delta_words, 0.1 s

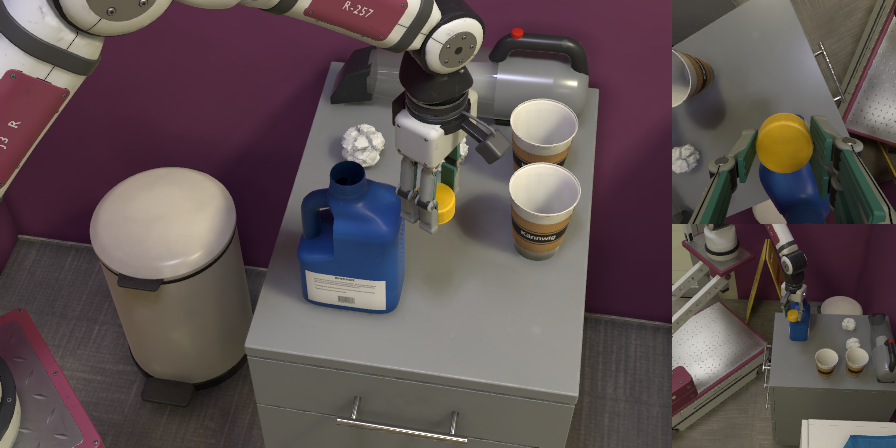R 71 900 792, 1 100 1, -63 1 -78, 46. Camera 1125, -3 76 64, 100 5 0

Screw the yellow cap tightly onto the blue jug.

R left 35 up 33 away 18 ccw 2 close 9
